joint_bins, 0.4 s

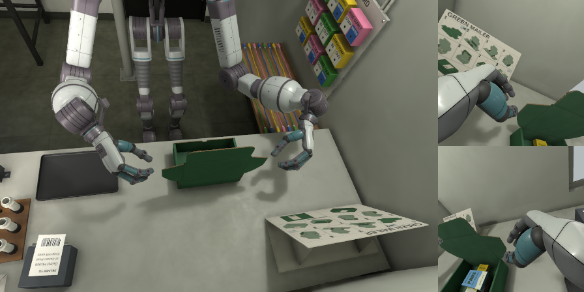R joints 39 19 -6 109 52 -68 41, 737 -98 190, 7 81 -58, 100 -7 3, 24, tips 22 36 153, 30 80 154, 6 81 155. L joints 41 12 27 97 57 -81 23, 762 358 189, 25 -85 -47, -96 -28 -1, 24, tips 21 -36 153, 30 -80 154, 6 -80 154. Torso joints 510. Base. Camera 1132 -73 1005, -46 23 -86, 19 97 16

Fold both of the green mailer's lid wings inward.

121 111 138 129 99 144 158 52 128 128 128 128 128 128 128 128 128 128 128 128 128 128 128 128 51 128 128 128 128 128 128 128 128 128 128 128 128 128
